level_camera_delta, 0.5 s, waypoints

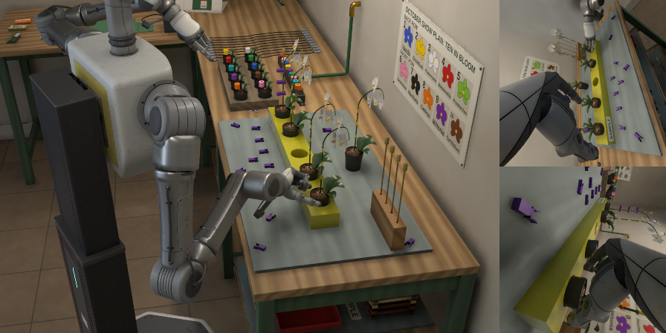R 161 1077 1503, 83 55 13, -15 1 99, 55, tips 11 2 134, 16 100 135, 7 47 80, -11 43 71. L -176 831 1982, 39 86 31, -62 0 79, 55, tips 11 -2 134, 16 -100 135, 7 -47 80, -11 -44 71. Base. Camera 1163, -1 54 84, 100 2 0

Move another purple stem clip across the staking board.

R477494497500500500499t500501499i500500500m500500500r500500500 L500500500500500500501t500499500m500500500r500500500 B500500500
